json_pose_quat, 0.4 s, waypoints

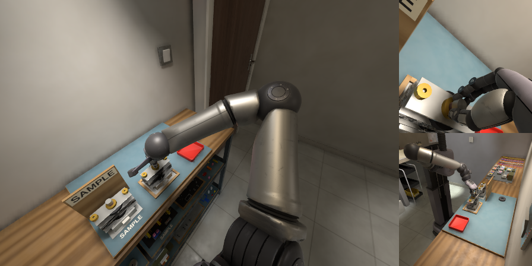R 468 -159 130, 0 0 -100, 99 -14 0, 9, tips 13 28 105, 21 49 106, 5 51 105, -8 34 53. Base. Camera 111 -59 583, 54 -51 -67, -69 -73 0
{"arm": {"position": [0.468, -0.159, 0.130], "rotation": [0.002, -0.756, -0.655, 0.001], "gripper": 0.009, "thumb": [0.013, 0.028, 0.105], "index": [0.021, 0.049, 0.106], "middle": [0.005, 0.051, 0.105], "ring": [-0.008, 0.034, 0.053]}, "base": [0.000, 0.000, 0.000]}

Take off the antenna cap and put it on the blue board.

{"arm": {"position": [0.469, -0.160, 0.134], "rotation": [0.000, -0.760, -0.650, -0.001], "gripper": 0.000, "thumb": [0.014, 0.041, 0.101], "index": [0.019, 0.042, 0.104], "middle": [0.005, 0.048, 0.104], "ring": [-0.008, 0.034, 0.049]}, "base": [-0.001, 0.000, 0.001]}
